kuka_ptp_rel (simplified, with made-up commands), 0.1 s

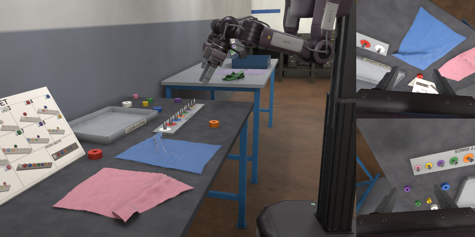R joints 1 5 10 107 -24 -90 39, 501 -302 1035, 29 -13 -95, 41 91 0, 77. L joints 5 1 19 105 -44 -81 30, 537 305 1058, 46 3 -89, -8 100 0, 73. Torso joints 945. Base. Camera 580 1566 1280, 4 -96 -28, -100 -3 -3

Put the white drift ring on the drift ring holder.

R: PTP_REL {A1 2.33, A2 1.24, A3 -0.22, A4 -1.90, A5 1.17, A6 -0.45, A7 1.13}
